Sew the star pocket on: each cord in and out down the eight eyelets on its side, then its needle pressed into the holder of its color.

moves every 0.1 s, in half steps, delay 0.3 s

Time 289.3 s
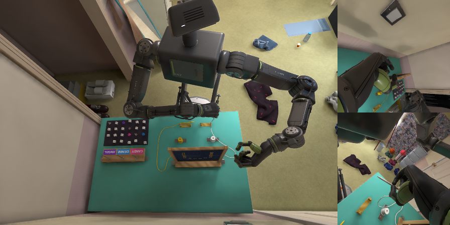C565 R527750360524597504595475521000t518537606i519551608m507545563r489543556l478541551e421727361 L536703294405505531527461588005t518468606i518438607m506457575r490460566l479461560e623711367

R499408460539534476500 L492536477525504493500
R488412455541532477500 L489522477526502487500
R474420447542532479500 L486514478527500483500
R461426441545530478500 L485510480526500481500
R449434437545526478500 L486504482524498480500
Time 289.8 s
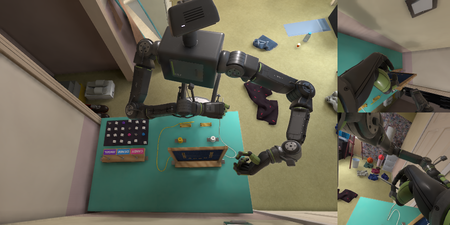C565 R535724353550584521586455477000t518537606i519551608m507545563r489543556l478541551e423728360 L537717288406496535531443576005t518468606i518438607m506457575r490460566l479461560e620713361

R440444435545524478500 L485502487524496480500
R430454433545524478500 L483500490524494480500
R424462434543522477500 L480500493522494479500
R418472436541518477500 L478502499522494479500
R411482439540518479500 L475504504524496480500
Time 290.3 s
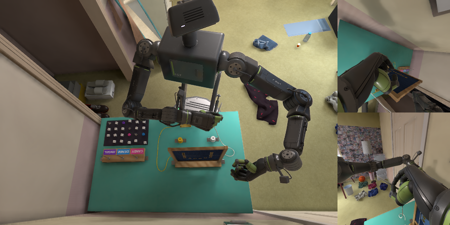C565 R523702334574556537563460434000t518537606i519551608m507545563r489543556l478541551e416729364 L533720282406505534517420558005t518468606i518438608m506457575r490460566l479461560e613713349

R407490444538516478500 L471506509524496480500
R405496447535514476500 L469508512523496482500
R403502453532514476500t501510495i503489491e474516530 L467512516523498482500
R401506459531514478500 L466512517522498483500
R405510464528512478500 L470510518518498486500
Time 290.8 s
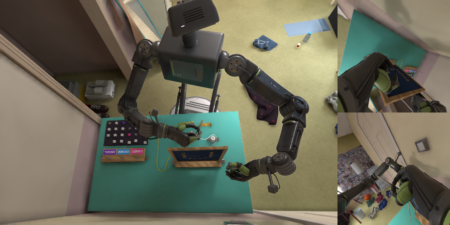C565 R503696318588527538545477414000t518537606i519551608m507545563r489543556l478541551e409732370 L527722282406515532499409541005t518468606i518438608m506457575r490460566l479461560e608712342

R413512470525510479500 L476510517512500487500
R435510478519508484500 L480508515510500490500
R456506486513504489500 L483506513509500491500
R478502497 L491502509
R493500503 L497500505
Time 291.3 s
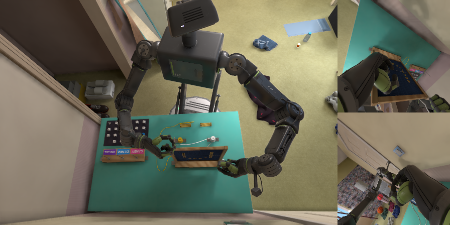C565 R477696306595498531531495405000t518537606i519551608m507545563r489543556l478541551e403737378 L519726286409523533485404524005t518468606i518438607m506457575r490460566l479461560e602713336

R500498503500502500500 L498498503500500500500
hold
hold
hold
hold
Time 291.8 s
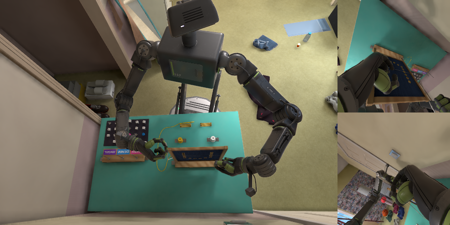C565 R472697304595491529529499404000t518537606i519551608m507545563r489543556l478541551e402738380 L517728287409525534481404520005t518468606i518438608m506457575r490460566l479461560e600713335

L500496503
hold
hold
Rt500509496
hold
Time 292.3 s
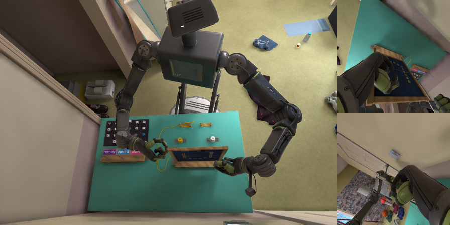C565 R472697304596491528528499404000t518537606i519551608m507545563r489543556l478541551e402738380 L517727287409525534481404520005t518468606i518438608m506457575r490460566l479461560e600713335

hold
hold
hold
hold
hold
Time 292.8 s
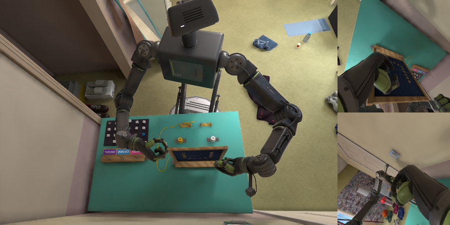C565 R472697304596491528528499404000t518537606i519551608m507545563r489543556l478541551e402738380 L517727287409525534481404520005t518468606i518438607m506457575r490460566l479461560e600713335

hold
hold
hold
hold
hold
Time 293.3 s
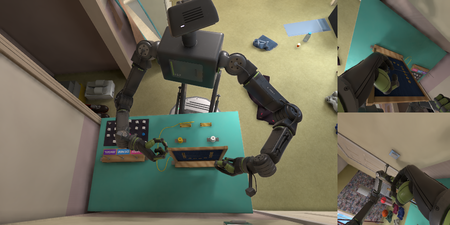C565 R472697304596491528528499404000t518537606i519551608m507545563r489543556l478541551e402738380 L517727287409525534481404520005t518468606i518438608m506457575r490460566l479461560e600713335

hold
hold
hold
hold
hold
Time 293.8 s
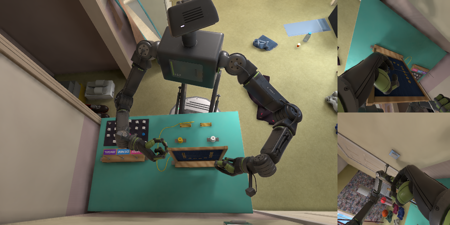C565 R472697304596491528528499404000t518537606i519551608m507545563r489543556l478541551e402738380 L517727287409525534481404520005t518468606i518438608m506457575r490460566l479461560e600713335

hold
hold
R498498503498500499500
R496504499495500497500
R495512494495500494500
R494514491493498493500
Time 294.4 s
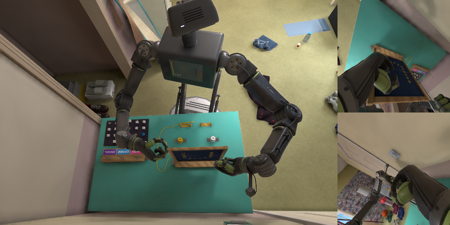C565 R472697304596491528528499404000t518537606i519551608m507545563r489543556l478541551e402738380 L517727287409525534481404520005t518468606i518438608m506457575r490460566l479461560e600713335

R495512494493498493500
R497514498
R496518502497500500500
R498526503498500506500
R496532502499502509500
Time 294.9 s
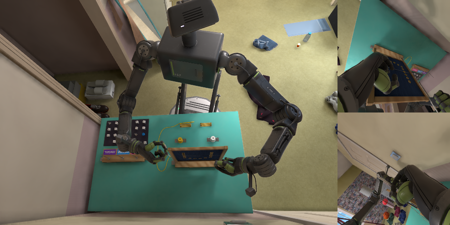C565 R471700302595488530529492405000t518537606i519551608m507545563r489543556l478541551e406741379 L517727287409525534481404520005t518468606i518438608m506457575r490460566l479461560e600713335

R496532502497502510500
R496528502497500510500
R496516502498500506500
hold
hold
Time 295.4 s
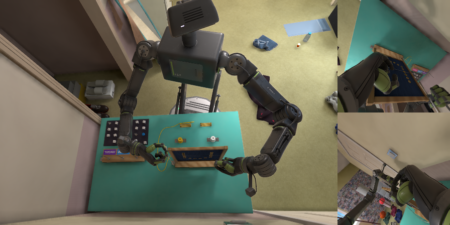C565 R470708301595493529528492404000t518537606i519551608m507545563r489543556l478541551e407742381 L517727287409525534481404520005t518468606i518438608m506457575r490460566l479461560e600713335

hold
hold
hold
hold
hold
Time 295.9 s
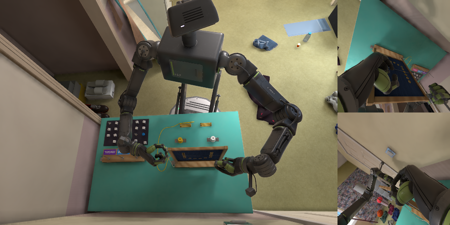C565 R470710301596496529529492405000t518537606i519551608m507545563r489543556l478541551e406743381 L517727287409525534481404520005t518468606i518438608m506457575r490460566l479461560e600713335

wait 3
R499494504
R499478504503500500500
R499460502507500497500
R499446502508500496500e482474487
R501444506510500497500i503488490e481474489
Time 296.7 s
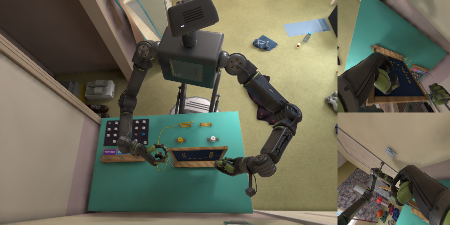C565 R470709301596496529529493404000t518537606i519551608m507545563r489543556l478541551e406742381 L517727287409525534481404520005t518468606i518438608m506457575r490460566l479461560e600713335

R507458515
R510476520503500500500
R508488516501500498500
hold
hold
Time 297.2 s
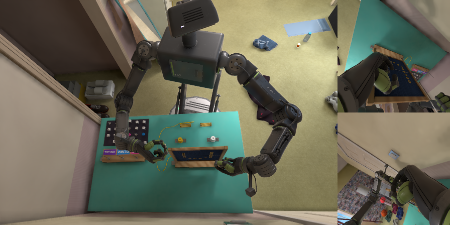C565 R471697303596492528528499404000t518537606i519551608m507545563r489543556l478541551e402737379 L517727287409525534481404520005t518468606i518438607m506457575r490460566l479461560e600713335

R498498503
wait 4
R499496502
R498486499498500499500
R498474496495500497500
R497470493493500495500
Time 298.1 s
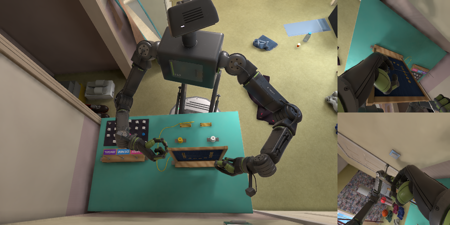C565 R472697304595491529529499404000t518537606i519551608m507545563r489543556l478541551e402738380 L517727287409525534481404520005t518468606i518438607m506457575r490460566l479461560e600713335

R497472493496500495500
R498482499
R499492502498500499500
hold
hold
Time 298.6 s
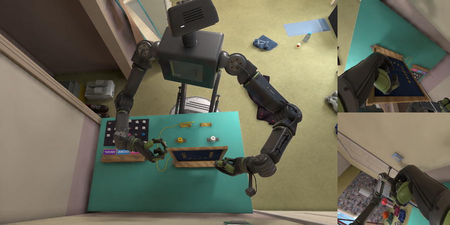C565 R472692302595490529529495404000t518537606i519551608m507545563r489543556l478541551e404736377 L517727287409525534481404520005t518468606i518438608m506457575r490460566l479461560e600713335

hold
hold
hold
hold
hold
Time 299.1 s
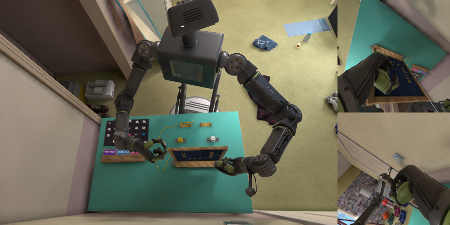C565 R472691302595489529528494404000t518537606i519551608m507545563r489543556l478541551e404736377 L517727287409525534481404520005t518468606i518438607m506457575r490460566l479461560e600713335

hold
hold
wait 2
R495504504498500496500
R492510504499500492500t500508497
R493518503
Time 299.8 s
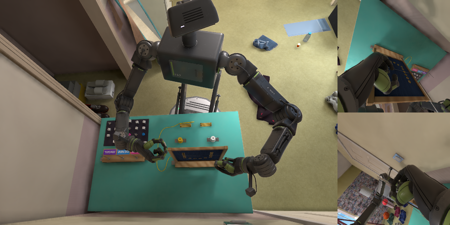C565 R472691302595489529528494404000t518537606i519551608m507545563r489543556l478541551e404736377 L517727287409525534481404520005t518468606i518438607m506457575r490460566l479461560e600713335

R496522502498500499500
R498530503498500503500
R496540502498500506500
R496548502499502509500
R496552502497502510500
